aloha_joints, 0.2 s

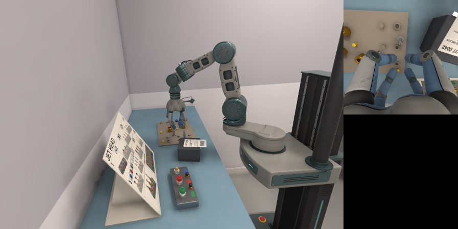R joints 42 -17 5 119 -1 57 -75, 468 -245 122, 0 1 -100, 64 77 0, 32, tips 0 -25 157, 26 0 158, 0 26 158, -25 0 157. Torso joints 593. Base. Camera 521 764 568, -2 -94 -35, -100 5 -6
[0.738, -0.292, 0.088, 2.074, -0.010, 0.987, -1.314, 0.20, 0.000, -0.025, 0.157, 0.026, 0.000, 0.158, 0.000, 0.026, 0.158, -0.025, 0.000, 0.157, 0.593, 0.000, 0.000, 0.000]

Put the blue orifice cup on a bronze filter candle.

[0.810, -0.253, 0.181, 1.955, -0.002, 1.006, -1.430, 0.20, 0.000, -0.026, 0.157, 0.026, 0.000, 0.158, 0.000, 0.026, 0.158, -0.025, 0.000, 0.157, 0.594, 0.000, 0.000, 0.000]
